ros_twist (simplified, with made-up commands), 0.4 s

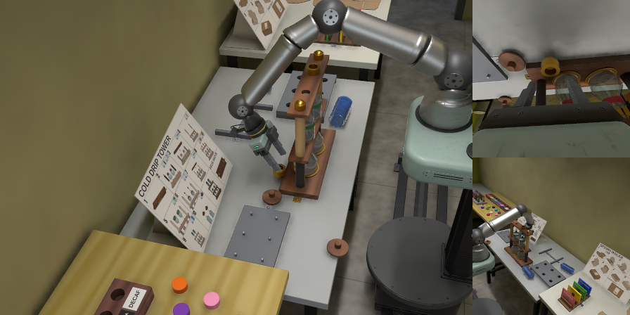R 511 174 90, -50 0 -87, 1 -100 0, 65. Camera 178 1348 1217, 28 -69 -67, -95 -30 -8

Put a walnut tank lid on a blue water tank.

twist: {linear: {x: -0.001, y: 0.000, z: -0.016}, angular: {x: 0.00, y: 0.00, z: 0.00}}
gripper: {position: 0.065}
